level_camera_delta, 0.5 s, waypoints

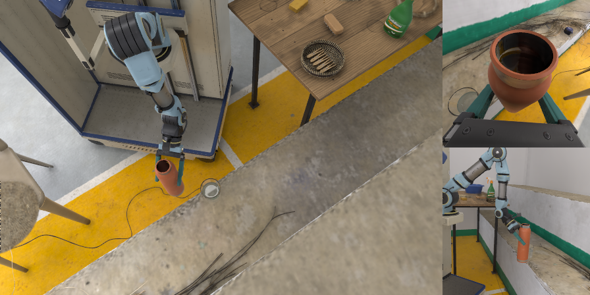R -266 1159 412, -17 65 -74, -98 -1 22, 73. Camera 1339, -6 91 42, 100 6 0

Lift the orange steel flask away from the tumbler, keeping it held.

R500498499499500501490
